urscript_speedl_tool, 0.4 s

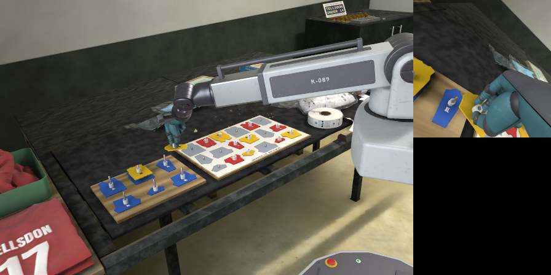R -159 564 1122, 1 100 0, -48 1 88, 7, tips 16 36 122, 24 60 122, 6 56 124, -8 30 70, -17 31 62. Base. Camera 662, -4 44 90, 100 8 0

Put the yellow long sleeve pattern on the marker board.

speedl(in_tool([-0.070, -0.026, 0.004, 0.00, 0.00, -1.66]), a=5)
rq_move(255)
set_thumb([0.000, 0.000, 0.000])
set_index([-0.001, -0.002, -0.001])
set_middle([0.000, 0.000, 0.000])
set_ring([0.001, 0.000, -0.006])
set_little([0.001, 0.000, -0.006])
set_base([0.000, 0.000, 0.000])
